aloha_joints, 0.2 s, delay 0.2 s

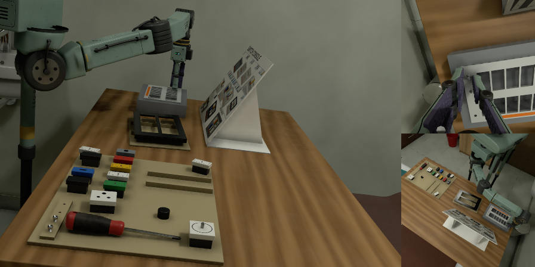R joints -47 106 -96 53 -74 95 -88, 410 638 70, 0 0 -100, 13 -99 0, 15. Torso joints 583. Base. Camera 939 -1144 454, -21 93 -29, 96 26 14
[-0.824, 1.847, -1.680, 0.919, -1.289, 1.650, -1.534, 0.12, 0.583, 0.000, 0.000, 0.000]

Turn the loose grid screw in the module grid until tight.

[-0.820, 1.841, -1.666, 0.927, -1.299, 1.656, -1.722, 0.00, 0.583, 0.000, 0.000, 0.000]
